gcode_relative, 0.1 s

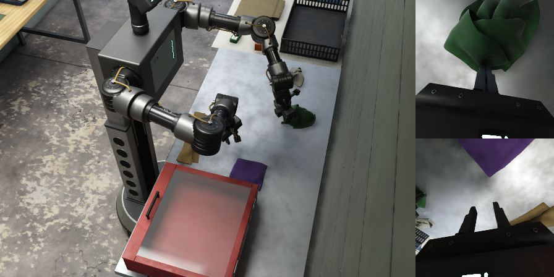R 431 -34 111, 7 26 -96, -47 -84 -27, 37. L 617 234 16, 18 19 -97, 73 -68 0, 2. Base. Camera 798 -1168 1545, -25 59 -77, 93 36 -3

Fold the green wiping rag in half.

T2 G91 G1 X-0.5 Y0.8 Z4.0 A0.0 B0.0 C0.0 S0.0
